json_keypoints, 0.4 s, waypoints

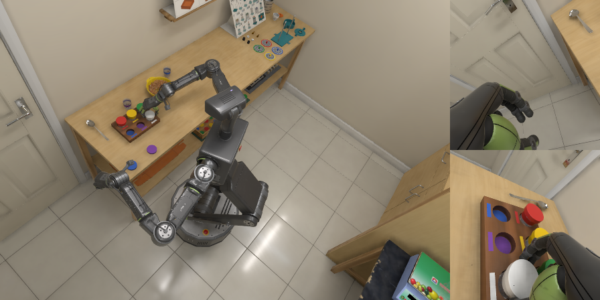R 515 -148 65, 4 0 -100, 81 58 4, 54, tips 14 10 124, 24 78 125, 6 80 125, -10 43 56, -22 42 51. L 446 391 164, -1 0 -100, -100 9 1, 26, tips 15 -26 125, 24 -67 126, 6 -67 126, -10 -40 66, -21 -39 60. Base. Camera -75 859 1551, 5 -55 -83, -92 -34 18
{"right": {"points": [510.1, -147.6, 185.1, 485.3, -169.2, 63.8, 545.7, -126.0, 66.5], "thumb": [13.5, 9.6, 124.1], "index": [23.6, 78.2, 125.2], "middle": [6.4, 79.7, 125.4], "ring": [-10.4, 43.3, 55.5], "little": [-22.1, 42.2, 50.8]}, "left": {"points": [447.2, 391.4, 284.0, 423.4, 393.2, 164.1, 469.4, 389.1, 163.8], "thumb": [15.3, -26.1, 124.5], "index": [24.1, -67.2, 125.5], "middle": [6.2, -67.4, 125.6], "ring": [-9.6, -40.5, 65.9], "little": [-21.4, -38.9, 59.7]}, "base": [0.0, 0.0, 0.000]}

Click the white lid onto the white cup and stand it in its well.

{"right": {"points": [495.7, -124.0, 201.8, 462.0, -152.0, 80.3, 539.8, -96.4, 83.6], "thumb": [14.7, 1.7, 124.2], "index": [23.6, 91.6, 125.2], "middle": [6.4, 91.0, 125.3], "ring": [-10.4, 40.7, 62.9], "little": [-21.2, 39.9, 57.1]}, "left": {"points": [447.4, 390.9, 284.2, 423.5, 392.7, 164.4, 469.6, 388.6, 164.1], "thumb": [15.2, -26.0, 124.4], "index": [24.1, -67.7, 125.5], "middle": [6.3, -68.0, 125.6], "ring": [-9.6, -40.5, 66.0], "little": [-21.2, -38.9, 59.9]}, "base": [0.0, 0.1, 0.000]}
